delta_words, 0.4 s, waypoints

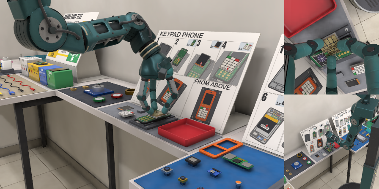R 36 256 786, 0 100 0, -93 0 37, 29, tips 0 -25 152, 17 10 151, -20 12 152. Base. Camera 310, -1 26 96, 100 2 0

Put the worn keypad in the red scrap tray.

R right 75 up 3 near 46 cw 1 tipright 1 close 15t500505498i496498498m507496496 B500500500
